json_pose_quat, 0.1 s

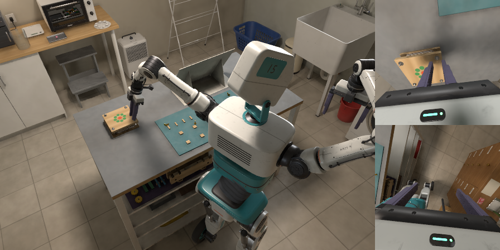R 359 -253 1239, 0 0 -100, 0 -100 0, 128. L -64 716 956, -29 8 -95, -29 -96 1, 28. Base. Camera -721 -396 2132, 49 49 -72, 68 -73 -4
{"right": {"position": [0.359, -0.253, 1.239], "rotation": [0.000, 1.000, -0.001, 0.000], "gripper": 0.128}, "left": {"position": [-0.064, 0.716, 0.956], "rotation": [0.020, -0.977, 0.145, 0.153], "gripper": 0.028}, "base": [0.000, 0.000, 0.000]}

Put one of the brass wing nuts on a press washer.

{"right": {"position": [0.359, -0.254, 1.239]}, "left": {"position": [-0.029, 0.701, 0.971], "rotation": [0.021, -0.967, 0.210, 0.142]}}
